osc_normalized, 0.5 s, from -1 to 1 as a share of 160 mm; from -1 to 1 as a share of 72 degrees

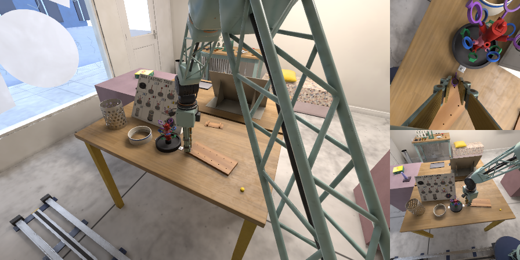R 751 261 40, -1 1 -100, 99 -12 -1, 23. Base. Camera 67 212 651, 80 1 -59, 2 -100 0

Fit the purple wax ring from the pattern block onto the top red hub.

[0.001, 0.000, 0.064, 0.000, 0.000, 0.000, 1.00, 0.000, 0.000, 0.000]
